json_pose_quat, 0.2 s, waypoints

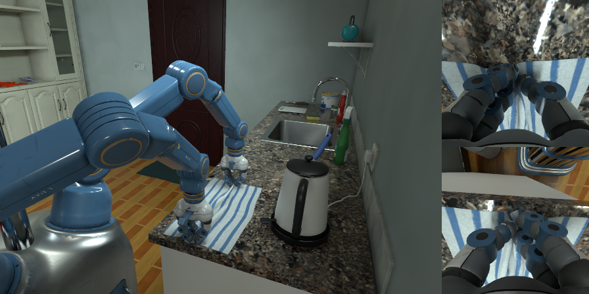R 261 295 24, 1 1 -100, -100 -1 -1, 0, tips 0 -10 117, 15 11 119, -15 7 119. L 259 642 24, 1 0 -100, 100 0 1, 0, tips 0 12 116, 15 -12 119, -15 -7 119. Camera 571 -297 551, -34 87 -36, 93 37 2
{"right": {"position": [0.261, 0.295, 0.024], "rotation": [0.006, -0.710, 0.704, 0.000], "gripper": 0.000, "thumb": [0.000, -0.010, 0.117], "index": [0.015, 0.011, 0.119], "middle": [-0.015, 0.007, 0.119]}, "left": {"position": [0.259, 0.642, 0.024], "rotation": [0.001, 0.707, 0.708, 0.003], "gripper": 0.000, "thumb": [0.000, 0.012, 0.116], "index": [0.015, -0.012, 0.119], "middle": [-0.015, -0.007, 0.119]}}

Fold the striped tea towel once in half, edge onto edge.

{"right": {"position": [0.263, 0.293, 0.019], "rotation": [0.004, -0.710, 0.704, -0.003], "thumb": [0.000, -0.004, 0.117], "index": [0.015, 0.007, 0.120], "middle": [-0.015, 0.011, 0.119]}, "left": {"position": [0.260, 0.642, 0.020], "rotation": [0.002, 0.707, 0.707, 0.002], "thumb": [0.000, 0.006, 0.116], "index": [0.015, -0.007, 0.119], "middle": [-0.015, -0.011, 0.120]}}
